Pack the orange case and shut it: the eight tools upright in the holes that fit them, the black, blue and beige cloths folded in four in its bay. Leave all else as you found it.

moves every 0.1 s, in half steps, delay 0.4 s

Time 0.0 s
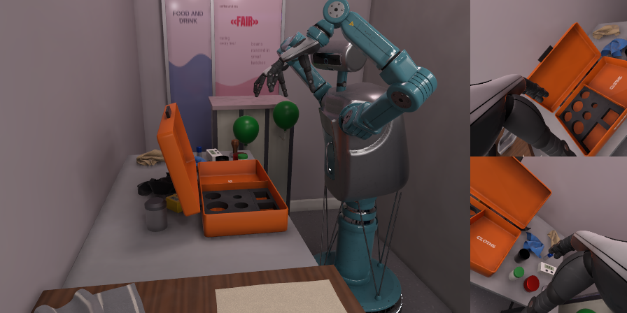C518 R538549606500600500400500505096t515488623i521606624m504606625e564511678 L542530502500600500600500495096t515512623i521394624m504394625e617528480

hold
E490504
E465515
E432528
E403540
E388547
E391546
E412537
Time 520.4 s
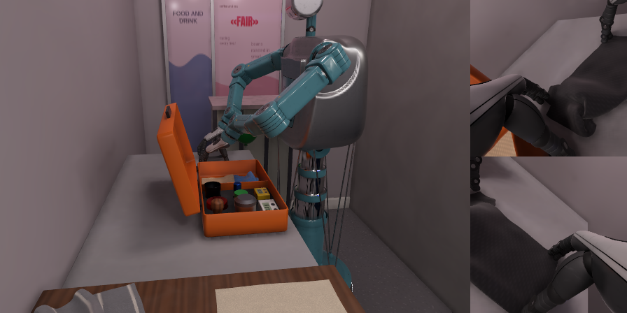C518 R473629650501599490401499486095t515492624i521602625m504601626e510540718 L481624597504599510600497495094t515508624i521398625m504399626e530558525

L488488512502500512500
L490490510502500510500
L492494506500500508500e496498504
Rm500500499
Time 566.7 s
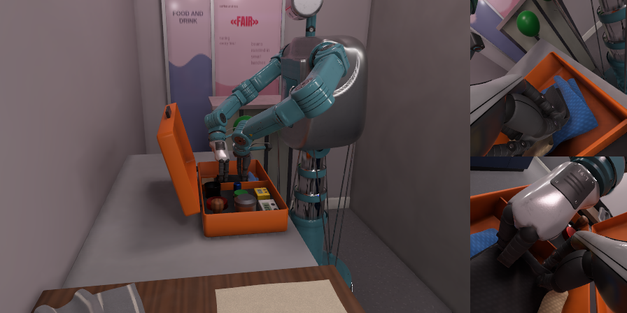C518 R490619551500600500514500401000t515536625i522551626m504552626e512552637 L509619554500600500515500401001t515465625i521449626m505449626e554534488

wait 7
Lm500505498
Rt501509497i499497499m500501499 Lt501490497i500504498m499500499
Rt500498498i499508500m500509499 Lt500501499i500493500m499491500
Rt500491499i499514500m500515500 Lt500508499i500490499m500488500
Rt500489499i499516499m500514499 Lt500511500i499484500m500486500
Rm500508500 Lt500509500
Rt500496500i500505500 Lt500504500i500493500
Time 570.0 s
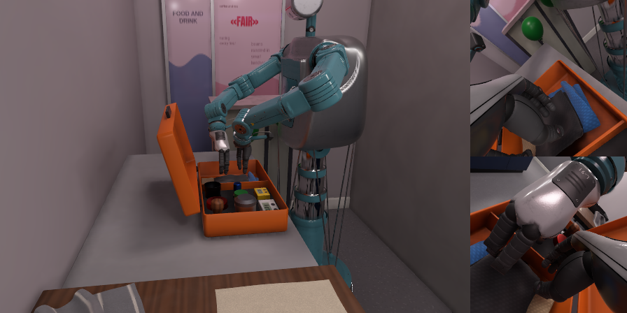C518 R491607549500600500514500401026t515526624i521568626m504567625e508546638 L509607551500600500515500401027t515474624i521433625m504433625e558529485

R484484568500504498500 L496458480504466500500
R482484568500504498500 L496458480504466502500
R482484568e482490568 L496458480502466502500
R484484568502504500500 L496460480502468500500
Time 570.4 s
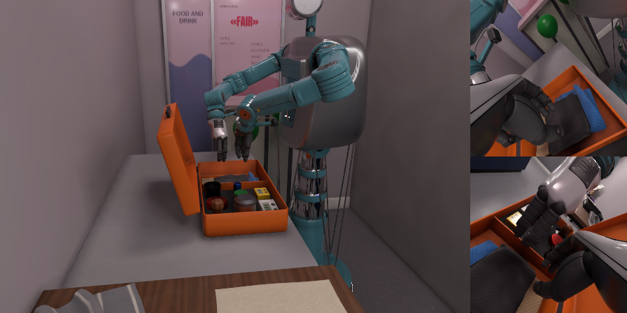C518 R488599558499600500512500401026t515526624i521568626m504567625e501543648 L509595547499600502530502405027t515474624i521433625m504433625e566523482

R484486568502506500500 L494460480504468500500
R488490568e500506566 L488458478506468502500
R490494568500504498500e504508566 L484458478506468502500
R492496566500506498500 L482458476506466500500
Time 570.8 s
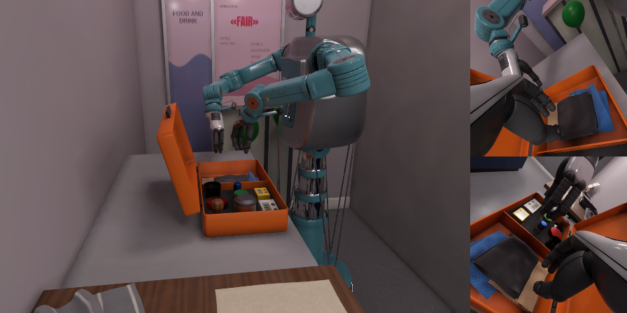C518 R485595573500600500509500400026t515526624i521568626m504567625e497543664 L508586543497600503553504415027t515474624i521433625m504433625e575519480

R492496564500506500500 L480458476508466500500
R492496564500506500500 L480458478508468502500
R492496564500506498500 L480458478508468502500
R492496562502506498500 L482460478508470500500
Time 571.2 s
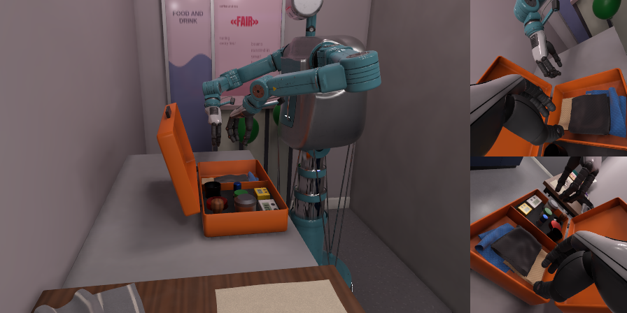C518 R482593587500600500505500400026t515526624i521568626m504567625e496543679 L505577538495600506572508431027t515474624i521433625m504433625e582517480

R494496558502504500500 L482464480506472500500
R494496550500504500500 L484468482504474500500
R494496544 L488472486504478500500
R496498534500502500500 L490478488504484502500
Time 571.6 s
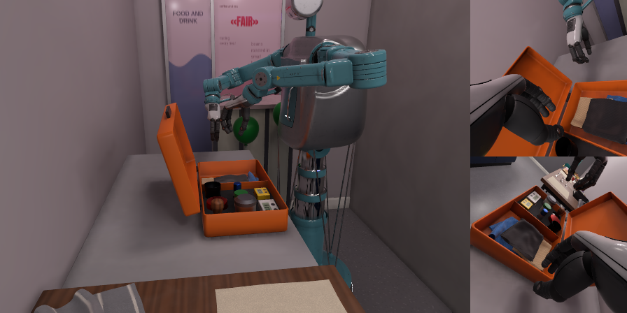C518 R481592601500600499501499400026t515526624i521568626m504567625e498542692 L501568534493599511586512451027t515474624i521433625m504433625e586515480

R498500524502502500500 L492484490504488502500
R498500512 L496492494
L498498498500498500500
hold
